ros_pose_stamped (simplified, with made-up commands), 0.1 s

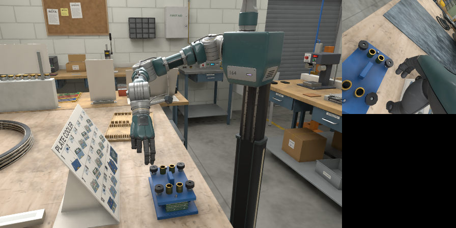R 579 -44 150, 2 0 -100, 56 83 1, 60, tips 15 9 124, 24 84 125, 6 84 125, -10 40 66, -22 39 60. Base. Camera 1042 529 545, -67 -67 -32, -71 71 0
pose: {position: {x: 0.5792, y: -0.0436, z: 0.1501}, orientation: {x: 0.290, y: 0.957, z: 0.001, w: 0.009}}
gripper: {position: 0.0598}
thumb: {thumb_x: 0.0150, thumb_y: 0.0094, thumb_z: 0.1242}
index: {index_x: 0.0239, index_y: 0.0842, index_z: 0.1253}
middle: {middle_x: 0.0063, middle_y: 0.0842, middle_z: 0.1252}
ring: {ring_x: -0.0099, ring_y: 0.0402, ring_z: 0.0657}
little: {little_x: -0.0215, little_y: 0.0391, little_z: 0.0596}
base: {forward: 0.0000, left: 0.0000, turn_left: 0.000}

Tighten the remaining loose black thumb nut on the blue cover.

pose: {position: {x: 0.5843, y: -0.0452, z: 0.1516}, orientation: {x: 0.291, y: 0.957, z: 0.001, w: 0.011}}
gripper: {position: 0.0601}
thumb: {thumb_x: 0.0151, thumb_y: 0.0091, thumb_z: 0.1242}
index: {index_x: 0.0238, index_y: 0.0840, index_z: 0.1254}
middle: {middle_x: 0.0063, middle_y: 0.0846, middle_z: 0.1253}
little: {little_x: -0.0214, little_y: 0.0393, little_z: 0.0595}
